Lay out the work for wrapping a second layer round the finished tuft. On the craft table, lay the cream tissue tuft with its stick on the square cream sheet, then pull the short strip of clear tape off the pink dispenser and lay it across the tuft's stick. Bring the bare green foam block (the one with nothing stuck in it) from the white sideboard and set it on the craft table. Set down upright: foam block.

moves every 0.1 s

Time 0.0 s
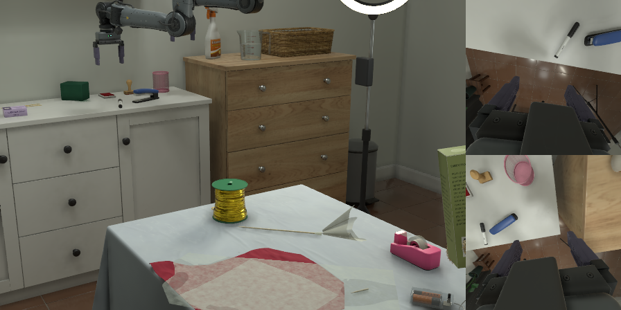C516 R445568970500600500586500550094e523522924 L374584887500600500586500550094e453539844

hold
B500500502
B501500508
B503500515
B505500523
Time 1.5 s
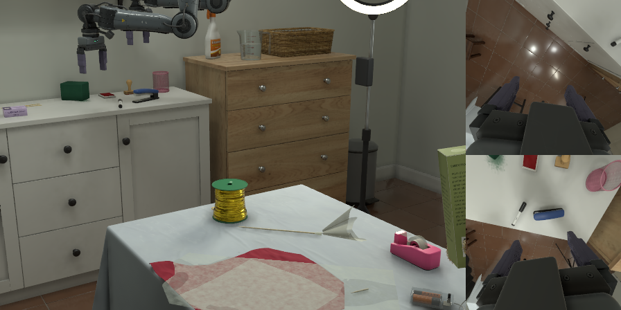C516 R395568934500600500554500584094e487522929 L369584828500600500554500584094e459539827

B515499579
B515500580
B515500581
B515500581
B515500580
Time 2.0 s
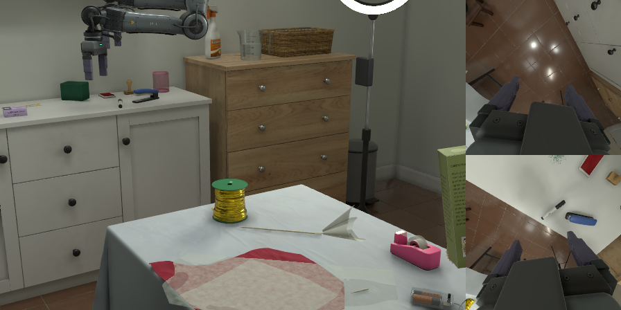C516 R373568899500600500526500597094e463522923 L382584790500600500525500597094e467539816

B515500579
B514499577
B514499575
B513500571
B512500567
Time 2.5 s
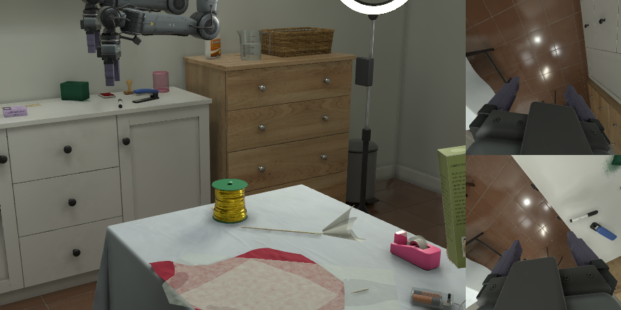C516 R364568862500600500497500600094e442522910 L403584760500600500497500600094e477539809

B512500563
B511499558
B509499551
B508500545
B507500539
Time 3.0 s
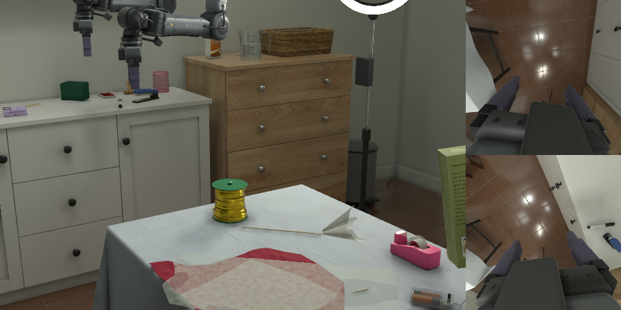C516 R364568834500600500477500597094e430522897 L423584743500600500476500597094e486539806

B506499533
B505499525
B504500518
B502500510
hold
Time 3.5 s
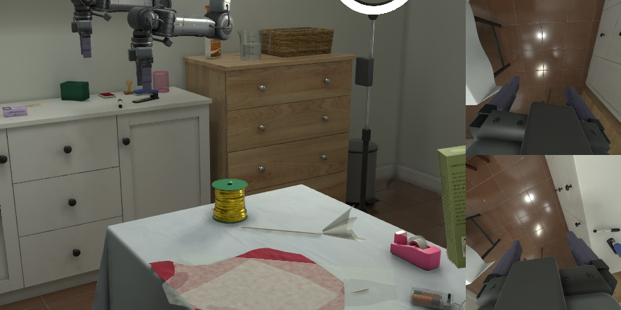C516 R365568825500600500469500595094e426522891 L431584737500600500469500595094e490539806

hold
hold
hold
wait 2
R500501500 L500501500
R500505500e500505500 L500505500e500505500
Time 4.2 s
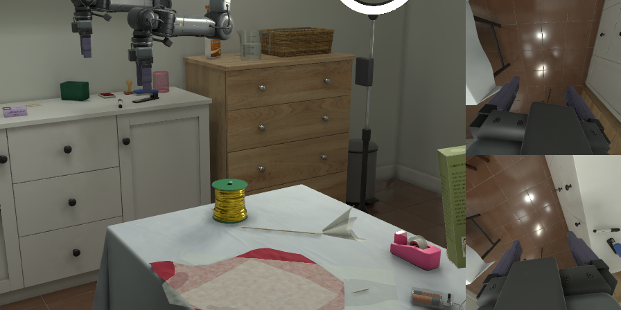C516 R365568825500600500469500595094e426522891 L431584738500600500469500595094e490539806

R500512500e500513500 L500512500e500513500
R500519501e500519500 L500519500e500519500
R500524500e500521500 L500524500e501521500
R500525500e500521500 L500525500e501521500
R500523500e500521500 L500523500e500520500
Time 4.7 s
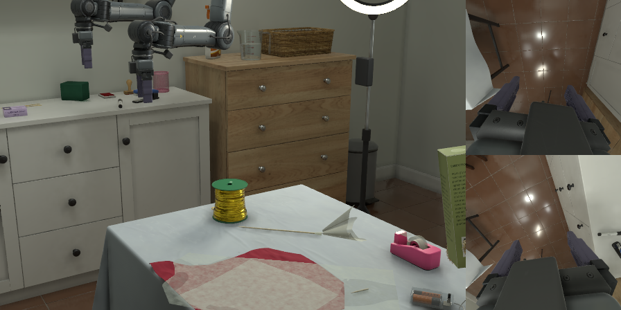C516 R365579825500600500470500595094e426532891 L431595738500600500469500595094e490549806

R500520500e500520500 L500520500e500520500
R500520500e500520500 L500520500e500520500
R500520500e500520500 L500520500e500520500
R500520500e500520500 L500520500e500520500
R500519500e500520500 L500519500e500520500
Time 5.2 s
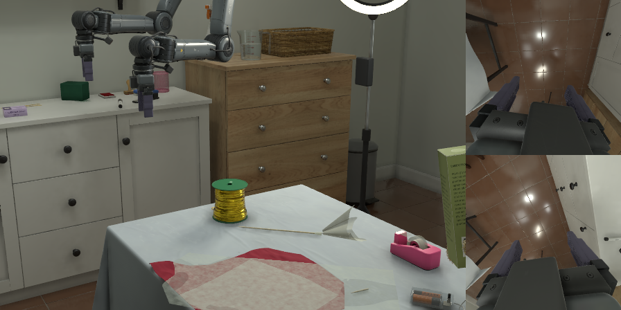C516 R365591825500600500470500595094e426543891 L431606738500600500469500595094e490560806

R500516500e500520500 L500516500e499520500
R500510500e500517500 L500510500e499517500
hold
hold
hold
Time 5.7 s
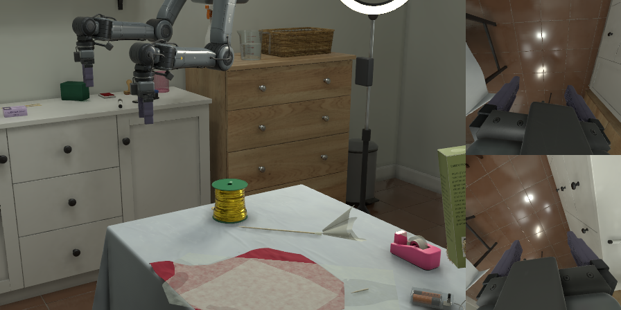C516 R365595825500600500469500595094e426550891 L431611738500600500469500595094e490567806

hold
hold
R496503511499501501500 L500501511500504500500
R491506524499503502500 L498501525500509500500
R486509539499505504500 L497503540500513500500
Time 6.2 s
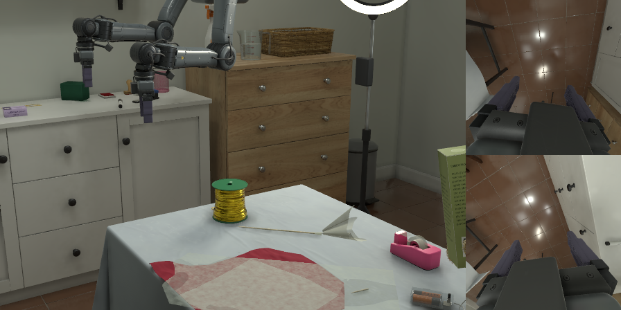C516 R362597832498600499472500596094e427552895 L430611745500600500478500598094e492567809

R482511547498506505500 L496503549500517500500
R481511550497506505500 L497502552501519500500
R480511551498506505500 L497502552501519500500
R480511551498506505500 L496502552500518500500
R480510550498506505500 L496502549500517500500
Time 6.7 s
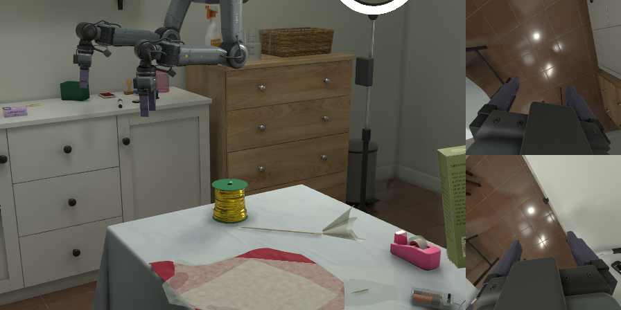C516 R351603861488599495484503599094e432560912 L429612774500600499513501599094e503567821

R481509550498506505500 L497502538501514500500
R480508550498506505500 L497501526501509500500
R479507550497506505500 L498500513500504500500
R480505551498506505500
R482504551500506501500
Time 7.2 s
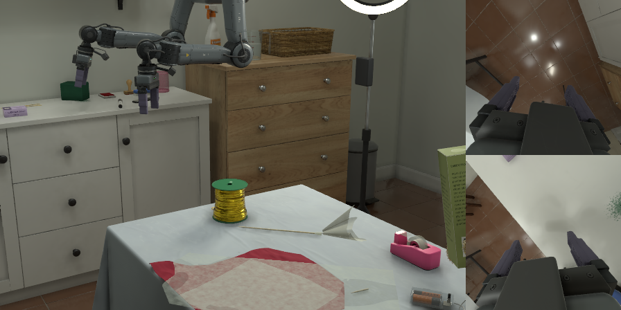C516 R341607889479597493495506600094e438564921 L428613783500600500525500597094e508566823

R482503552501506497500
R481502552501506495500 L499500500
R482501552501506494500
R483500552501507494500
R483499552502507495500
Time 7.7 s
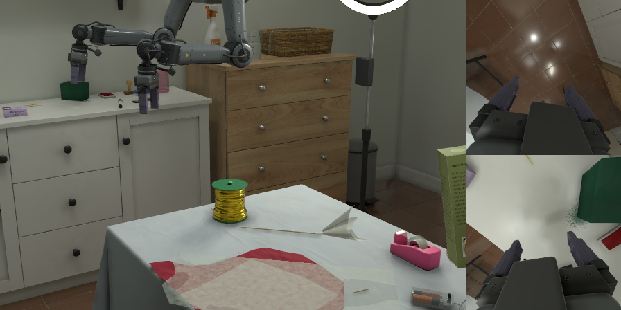C516 R331607918488599496508505600094e429561924 L428613784500600500525500597094e508566824

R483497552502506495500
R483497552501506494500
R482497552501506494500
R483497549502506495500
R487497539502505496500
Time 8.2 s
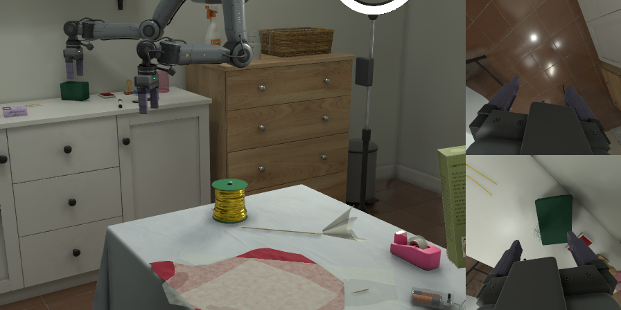C516 R321606946498600499519501598094e414553934 L428613784500600500525500597094e508566824

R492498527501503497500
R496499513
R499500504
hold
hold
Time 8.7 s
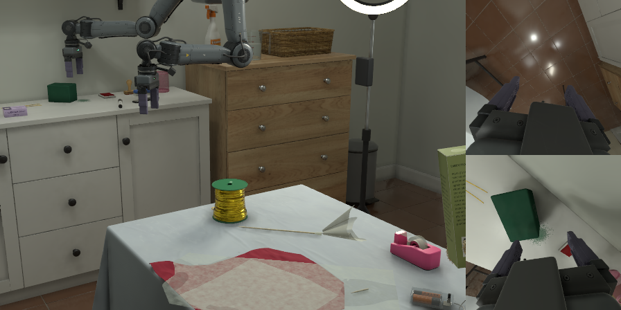C516 R320605952500600500521500598094e409549938 L428613783500600500525500597094e508566824

R491503493501500504497
R481507487501500507500
R476509483501500508500
R474510483502500509496
R478513485502500508500
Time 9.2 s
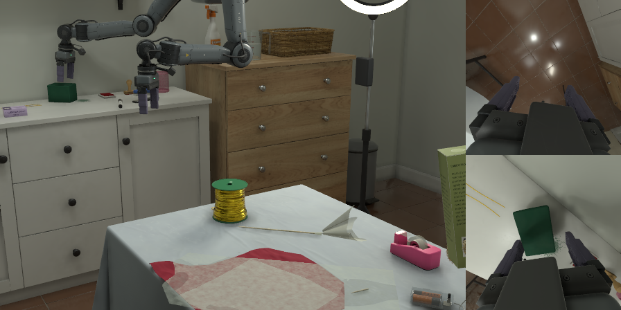C516 R309610944487599503521500598087e406547936 L428613784500600500525500597094e507566824

R484517489501500506500
R491522494501500504500
R497525498500500502497
R501525500
R500521500500500500497
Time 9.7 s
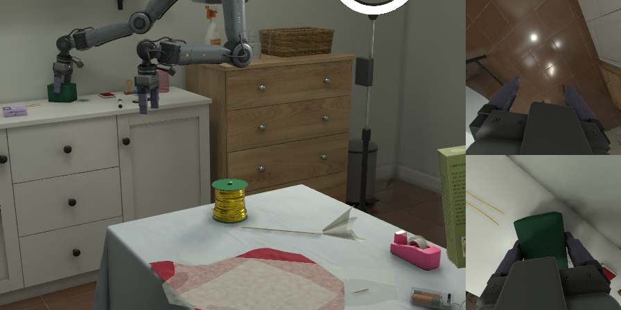C516 R306622942483598504521500598081e403544935 L428613784500600500525500597094e508566824

R500512500
R500503500500500500497
hold
R500500500500500500497
R500500500
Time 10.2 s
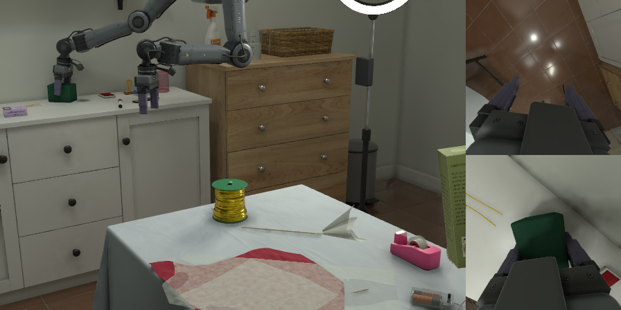C516 R306624942483598504521500598077e401542935 L428613784500600500525500597094e508566824

R500500500500500500497
R500500500500500500497
R500500500500500500497
R500500500500500500497
R500500500500500500497
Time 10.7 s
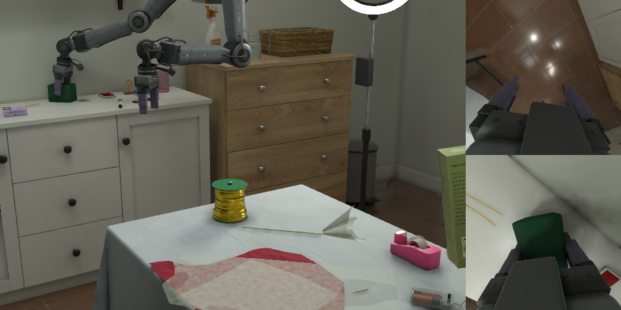C516 R306624942483598504521500598074e401542935 L428613784500600500525500597094e507566824

R500499500500500500497
R500488500500500500497
R500476500500500500497
R502468498500500500497
R506466495500500500497
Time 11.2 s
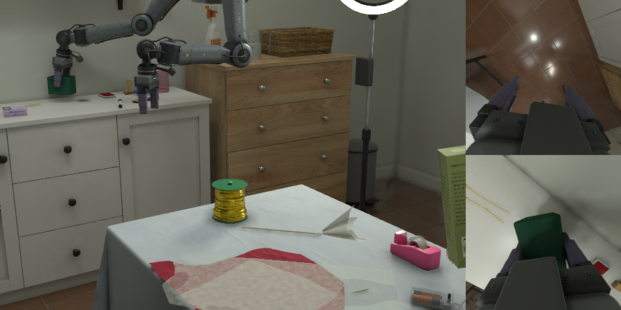C516 R306613941482598504521500598070e405546935 L428613784500600500525500597094e507566824

R515472487500500500497
R525482478500500500497
R535492469500500500497
R541498465500500499497
R542500463500500499497
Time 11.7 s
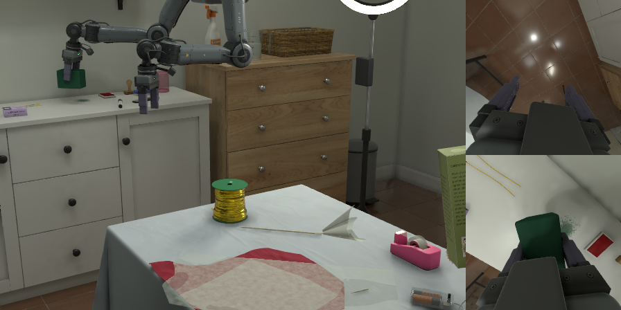C516 R323605927482598504521500598067e421557931 L428613783500600500525500597094e507566824

R541500463500500500497
R542500463500500500497
R543500463500500499497
R541499464500500499497
R538499466499500500497
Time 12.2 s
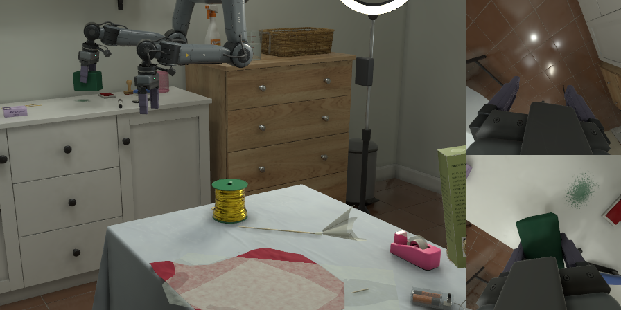C516 R346605906482598504521500598064e440565931 L428613783500600500525500597094e507566824

R531500473499500500497
R522501481500500499497
R510500491500500499497
R502500498500500500497
R500500500500500500497
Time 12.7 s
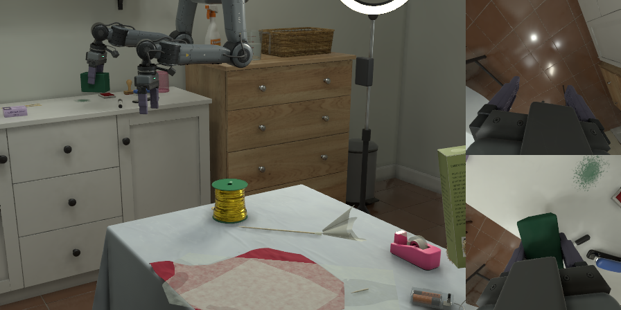C516 R354605899482598504521500598061e445566933 L428613784500600500525500597094e507566824

R500500500500499500497
R500500500500499500497
R500500500500500500497
R500500500500500500497 B499503500
R500500500500500500497 B498507500
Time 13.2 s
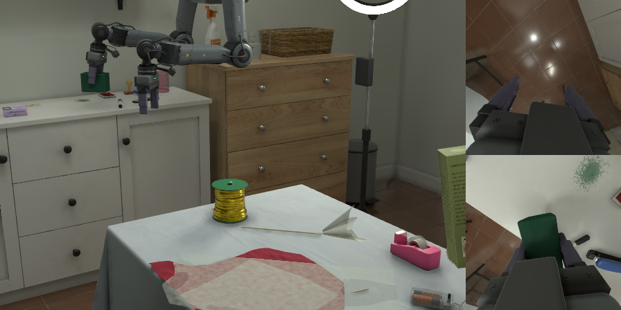C516 R355605899482598504521500598059e446566933 L428613783500600500525500597094e508566823

R501500499500500500497 B498512500
R500500499500500500497 B497517500
R499500499500500500497 B495522501
R501500499500500500497 B494527501
R502501499 B493532501
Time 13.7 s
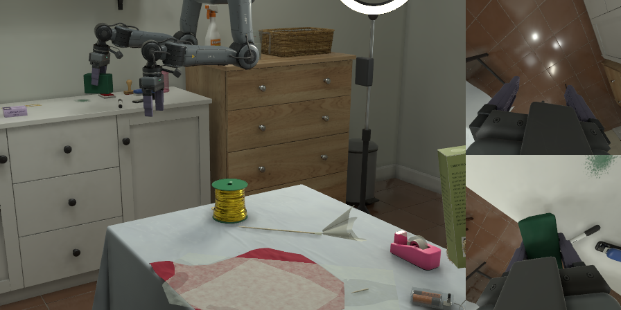C516 R361605888482598504520500598057e451566924 L434613772500600500525500597094e513566814

R500501499500500500497 B492536501
R500500499 B491540501
R501500499500500500497 B491544501
R501500499 B490548501
R500500499500500500497 B489552501
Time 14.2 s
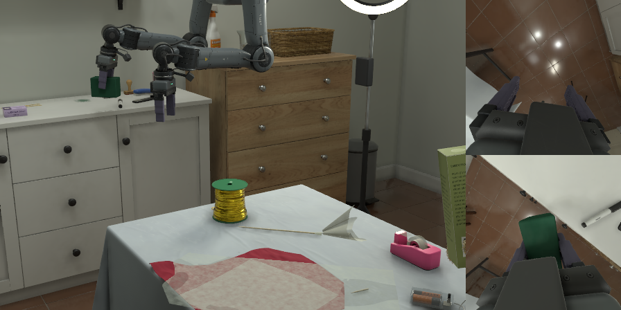C516 R373605866482598504520500598056e463566903 L447613750500600500524500597094e525566793

B488555501
R500500500500500500497 B488558501
R500500500 B487561501
R500500499500500500497 B486563501
B486565502
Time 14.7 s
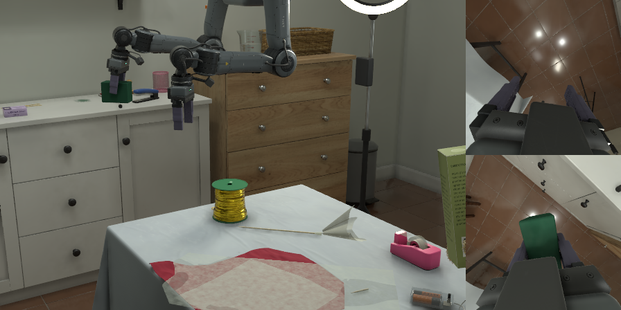C516 R390605835482598504519500598055e479566874 L465613720500600500524500597094e543566764

R501500500500500500497 B486567502
B485568502
R500500500500500500497 B485570501
B485571501
B485571502
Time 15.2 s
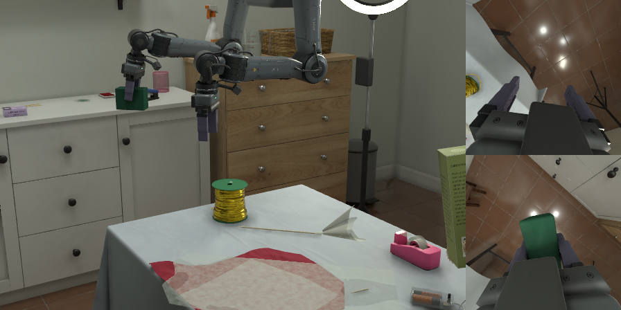C516 R411605800482598504519500598054e499566839 L486613685500600500523500597094e563566730

R500500499500500500497 B485570502
R500500500 B485570501
B485570501
R500500500500500500497 B485569502
R500500500 B485568502
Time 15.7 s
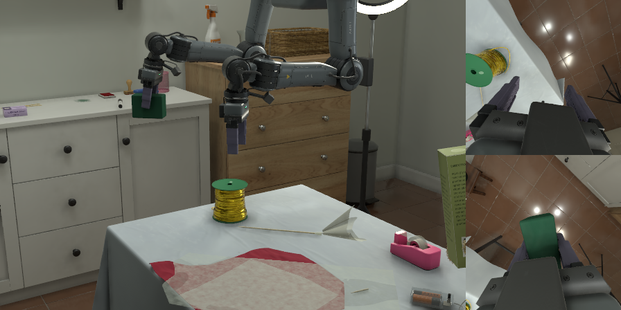C516 R431605765482598503518500598053e519566804 L507613651500600500522500597094e584566696

B486566502
B486564501
R499500501500500500497 B487561501
B487559501
B488556501
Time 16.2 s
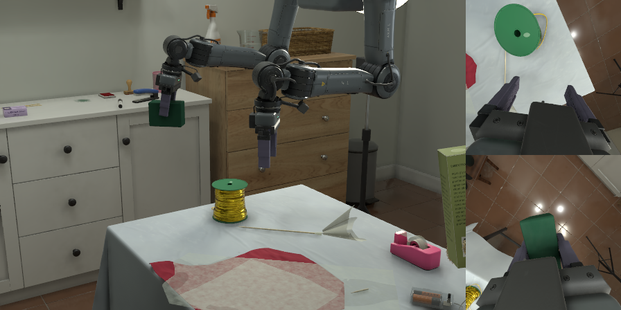C516 R449605734482598503518500598053e538566773 L526613620500600500522500598094e603566665

B489552501
B490549502
R499499501500500500497 B490545501
B491541501
B492537501
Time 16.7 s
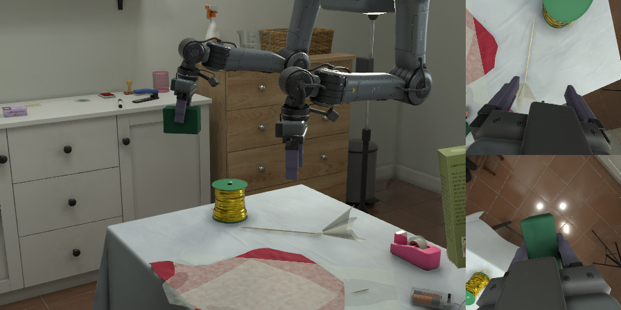C516 R463605711482598503517500599053e552566750 L541613597500600500522500598094e618566642

B493533501
B494528500
B495523500
B496519501
R499500501500500500497 B497514501
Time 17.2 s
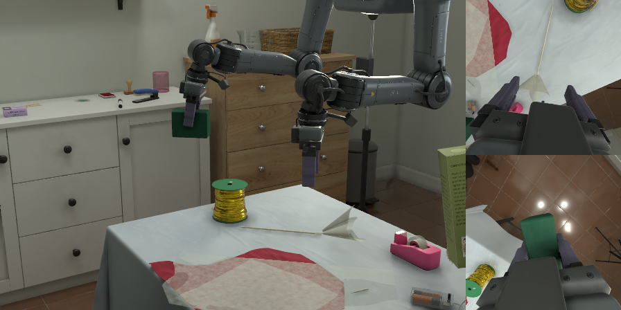C516 R470605698482598503517500599053e560566737 L548613585500600500521500598094e626566629

R500500500 B498509500
hold
hold
hold
hold
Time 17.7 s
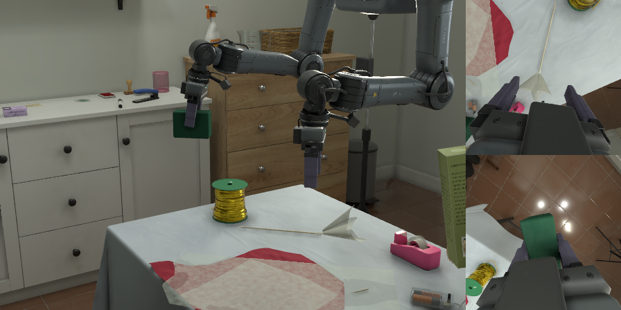C516 R471605698482598503517500599052e561566735 L549613585500600500521500598094e627566627

hold
hold
hold
R500501500 L500501500
R500506500e500507500 L500507500e500507500
R500515500e500515500 L500515500e500515500
